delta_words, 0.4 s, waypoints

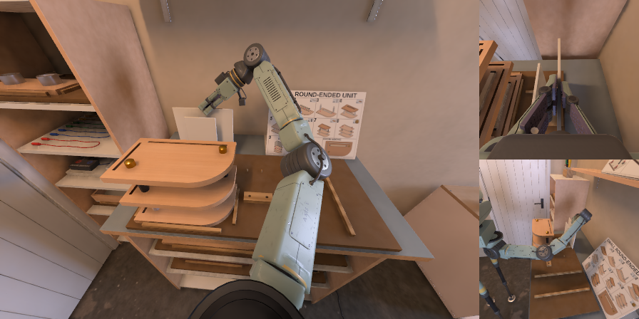R -131 242 601, -76 65 4, 8 4 100, 6. Base. Head 5 40. Camera 489, 0 64 77, 100 0 0

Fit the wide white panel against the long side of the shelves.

R right 27 up 29 near 3 tipaway 0 close 6 B500500500
